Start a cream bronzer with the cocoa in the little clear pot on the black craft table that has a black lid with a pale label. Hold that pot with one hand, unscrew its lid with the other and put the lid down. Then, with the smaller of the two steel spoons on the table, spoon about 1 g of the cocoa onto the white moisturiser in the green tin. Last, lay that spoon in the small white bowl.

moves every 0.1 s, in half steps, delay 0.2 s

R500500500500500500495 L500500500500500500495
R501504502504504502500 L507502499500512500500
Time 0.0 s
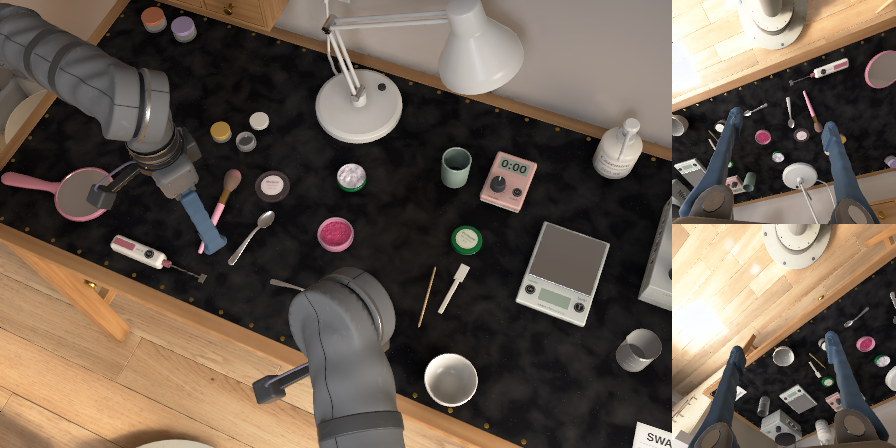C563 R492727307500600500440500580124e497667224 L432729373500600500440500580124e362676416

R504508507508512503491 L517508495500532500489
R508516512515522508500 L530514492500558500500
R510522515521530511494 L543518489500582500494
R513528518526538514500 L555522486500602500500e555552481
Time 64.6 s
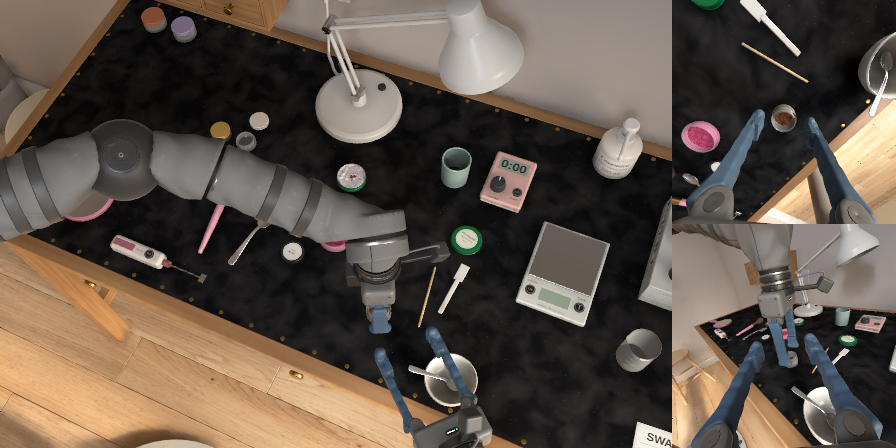C563 R509756331462514592593500538065e474737214 L499779355500600500504500400062e423682368

L463388501
L457386500
L457396500
L463416501
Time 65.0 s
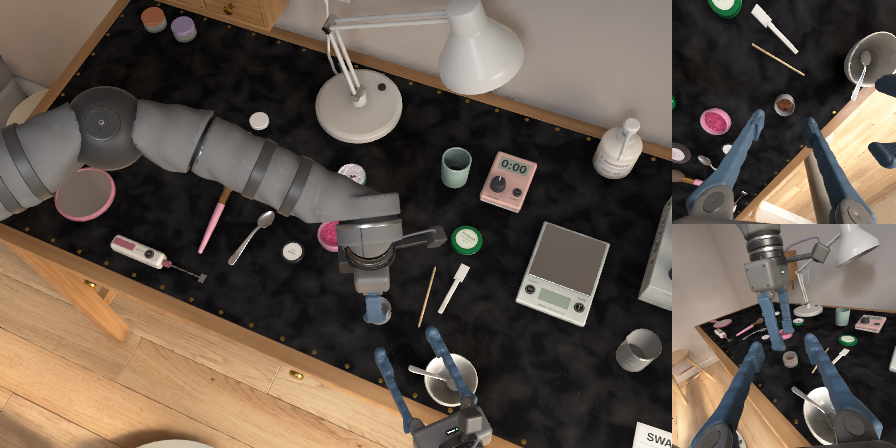C563 R509756331462514592592500538065e474737214 L497767355501600500503500400062e420673373

L474446501
hold
L494490500
hold
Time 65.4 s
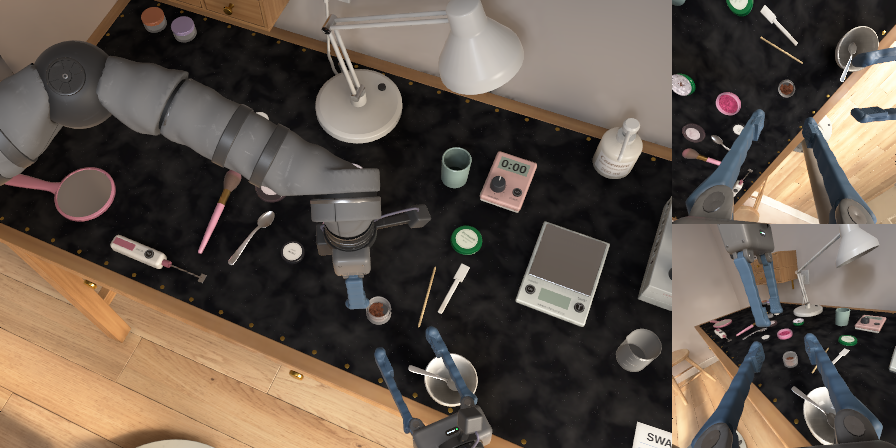C563 R509756331462514592592500538065e474737214 L491752356501600500503500400062e415661380

hold
hold
hold
hold
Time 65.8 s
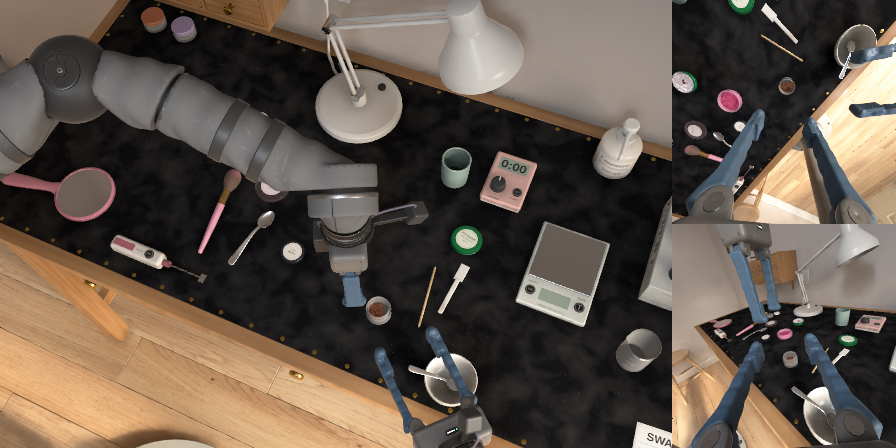C563 R509756331462514592593500538065e474737214 L490751356500600500503500400062e415660380

hold
hold
hold
hold
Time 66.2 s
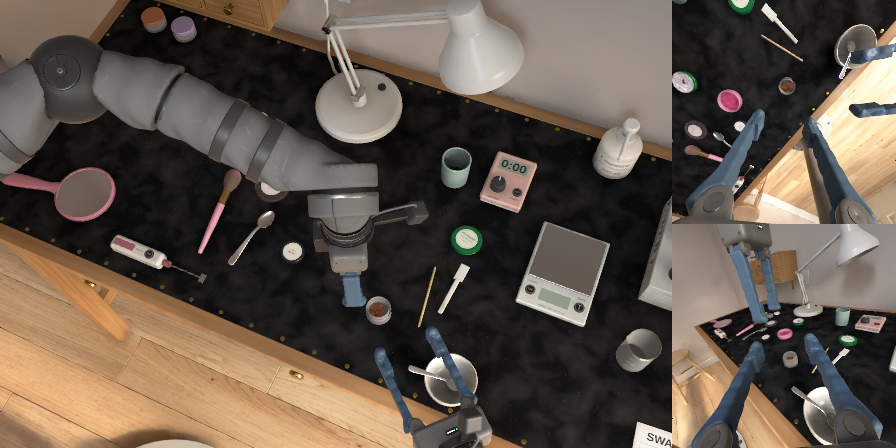C563 R509756331462514592593500538065e474737214 L490751356500600500503500400062e415660380

hold
hold
hold
hold
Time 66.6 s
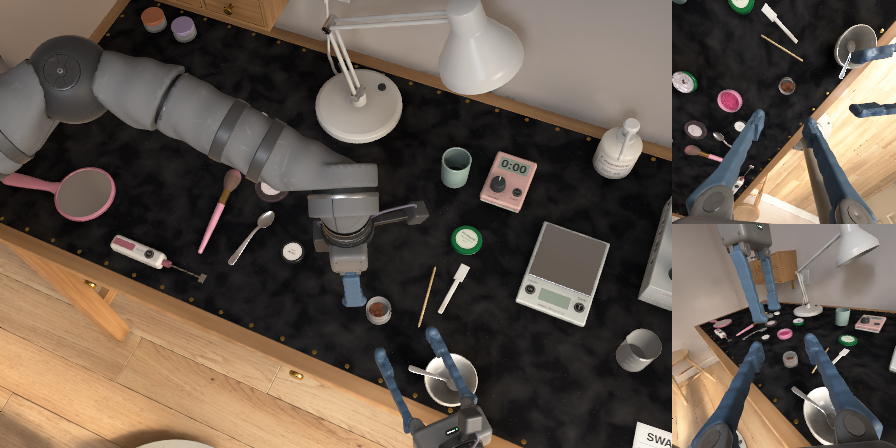C563 R509756331462514592593500538065e474737214 L490751356500600500503500400062e415660380

hold
hold
hold
hold
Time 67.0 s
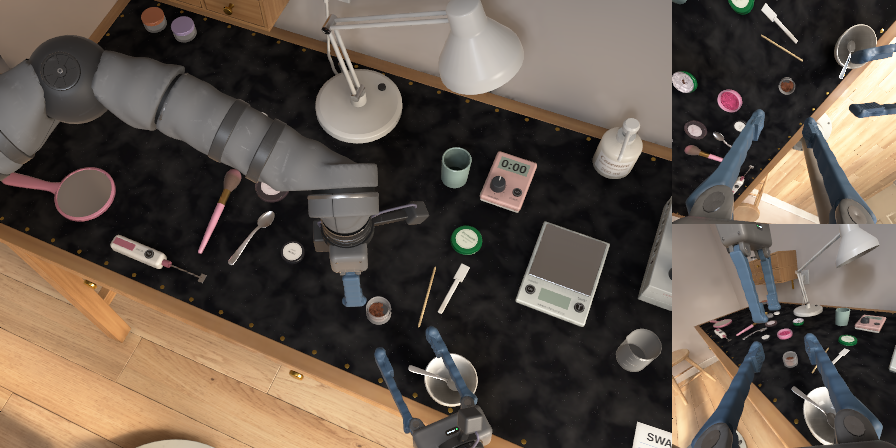C563 R509756331462514592593500538065e474737214 L490751356500600500503500400062e415660380

done
